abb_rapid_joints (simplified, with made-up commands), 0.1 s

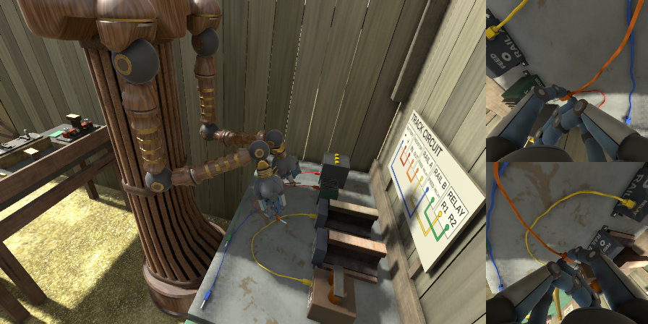R joints -2 -6 -21 120 -22 -96 44, 544 -140 134, 37 -20 -91, 80 -42 42, 0, tips 0 35 115, 14 0 179, 0 -7 140, -14 0 179. L joints -11 -4 -9 113 -18 -91 41, 576 149 102, 38 18 -91, -83 -37 -42, 0, tips 0 -35 114, 14 0 179, 0 8 139, -15 0 179. Torso joints 554. Base. Camera 594 -861 860, -22 80 -55, 96 29 4
T_ROB_R: MoveAbsJ [-1.8,-6.3,-20.5,119.6,-21.5,-96.4,43.9], v10, fine, tool0;
T_ROB_R: g_MoveTo 0.0;
T_ROB_R: Set_thumb [0.0,35.0,114.7];
T_ROB_R: Set_index [14.4,0.3,179.0];
T_ROB_R: Set_middle [0.4,-7.2,139.7];
T_ROB_R: Set_ring [-14.2,-0.4,179.1];
T_ROB_L: MoveAbsJ [-10.5,-4.3,-9.2,113.5,-18.0,-90.8,40.8], v10, fine, tool0;
T_ROB_L: g_MoveTo 0.0;
T_ROB_L: Set_thumb [0.0,-34.9,114.2];
T_ROB_L: Set_index [14.2,-0.2,178.9];
T_ROB_L: Set_middle [-0.3,7.6,139.2];
T_ROB_L: Set_ring [-14.7,0.1,179.1];
Set_torso [554.0];
Set_base [0.0,0.0,0.0];

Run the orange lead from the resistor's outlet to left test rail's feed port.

T_ROB_R: MoveAbsJ [-2.6,-3.7,-20.8,117.4,-17.6,-94.2,37.1], v300, fine, tool0;
T_ROB_R: Set_thumb [0.0,33.9,121.1];
T_ROB_R: Set_index [2.7,0.1,172.8];
T_ROB_R: Set_middle [0.0,-14.4,128.9];
T_ROB_R: Set_ring [-2.9,-0.1,172.9];
T_ROB_L: MoveAbsJ [-8.9,-3.2,-6.8,110.8,-13.1,-85.7,30.1], v200, fine, tool0;
T_ROB_L: Set_thumb [0.0,-34.2,119.7];
T_ROB_L: Set_index [3.0,-0.2,172.9];
T_ROB_L: Set_middle [-0.6,15.1,126.7];
T_ROB_L: Set_ring [-3.8,0.3,174.0];
Set_base [0.0,0.1,0.0];
